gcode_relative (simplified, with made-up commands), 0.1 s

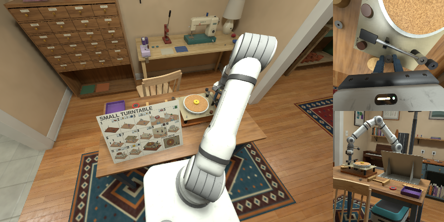R 534 -330 908, 0 0 -100, 85 53 0, 24. Base. Head -11 51. Camera -2 136 1546, 61 -11 -78, -18 -98 0

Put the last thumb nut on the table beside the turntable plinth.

G91 G1 X-0.1 Y0.0 Z8.1 A0.0 B0.0 C-0.4 S14.7
